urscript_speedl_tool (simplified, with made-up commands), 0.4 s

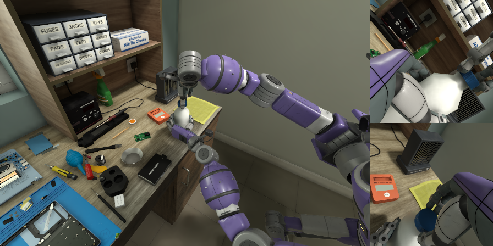R 15 397 600, 0 100 0, 3 0 100, 41, tips 15 18 125, 23 76 126, 6 74 126, -10 40 66. L 15 472 593, 5 0 100, 100 0 -5, 58, tips 16 -12 125, 20 -85 126, 3 -85 125, -13 -84 121. Camera 1337, 4 65 76, 100 -6 0

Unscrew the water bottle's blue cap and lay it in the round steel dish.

right: speedl(in_tool([0.003, -0.001, -0.001, 0.00, 0.00, -0.02]), a=5)
right: rq_move(203)
right: set_thumb([0.000, 0.005, -0.001])
right: set_index([0.000, -0.021, 0.000])
right: set_middle([0.000, -0.020, 0.002])
right: set_ring([0.000, 0.000, 0.000])
left: speedl(in_tool([0.000, 0.000, 0.000, 0.00, 0.00, 0.00]), a=5)
left: rq_move(141)
left: set_thumb([-0.001, -0.001, -0.003])
left: set_index([0.003, 0.000, 0.000])
left: set_middle([0.000, 0.000, 0.000])
left: set_ring([0.000, 0.000, 0.000])
